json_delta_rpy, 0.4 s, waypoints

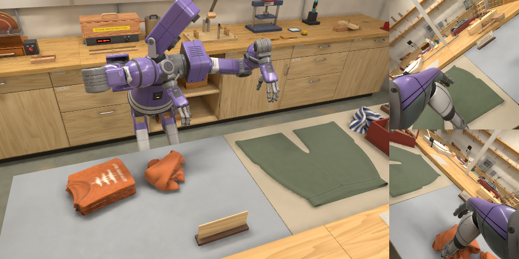R 380 29 1016, 0 0 -100, 95 30 0, 82, tips 15 0 126, 21 96 126, 4 99 125, -12 100 122. L 369 450 1061, 0 0 -100, -100 0 0, 96, tips 15 12 123, 21 -106 124, 4 -106 125, -13 -107 122. Base. Camera 1404 -284 1721, -76 28 -58, 33 94 2

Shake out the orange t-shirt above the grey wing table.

{"right": {"position": {"x": 19.3, "y": -12.2, "z": -67.8}, "rotation": {"roll": 0.1, "pitch": -0.4, "yaw": 12.1}, "grip": 0.94, "thumb": {"thumb_x": 0.0, "thumb_y": -6.1, "thumb_z": -1.1}, "index": {"index_x": 0.0, "index_y": 2.6, "index_z": -1.1}, "middle": {"middle_x": 0.0, "middle_y": 0.8, "middle_z": 0.0}, "ring": {"ring_x": -0.1, "ring_y": 0.4, "ring_z": 0.0}}, "left": {"position": {"x": -0.2, "y": 0.2, "z": 0.2}, "rotation": {"roll": 0.1, "pitch": 0.0, "yaw": 0.0}}, "base": {"forward": -0.1, "left": -0.1, "turn_left": 0.0}}
